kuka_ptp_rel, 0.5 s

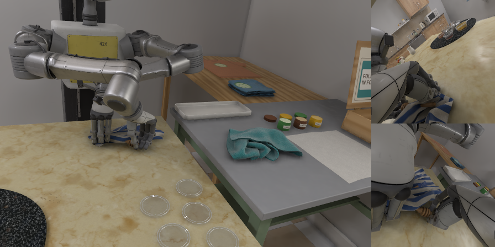R joints 90 27 -70 57 126 -84 -74, 693 10 778, 0 0 -100, -52 85 0, 1, tips 17 41 134, 25 67 135, 6 50 135, -11 53 131. L joints 91 32 -87 113 41 -73 94, 627 -101 776, 15 -5 -99, -94 31 -16, 0, tips 18 -50 133, 27 -56 136, 6 -53 133, -11 -51 132. Torso joints 464. Base. Camera 1417 -284 1245, -76 48 -44, 48 87 13

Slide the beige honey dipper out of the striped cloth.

R: PTP_REL {A1 0.53, A2 -2.32, A3 0.57, A4 -4.14, A5 -0.53, A6 -1.31, A7 -1.26}
R: GRIP(0.0)
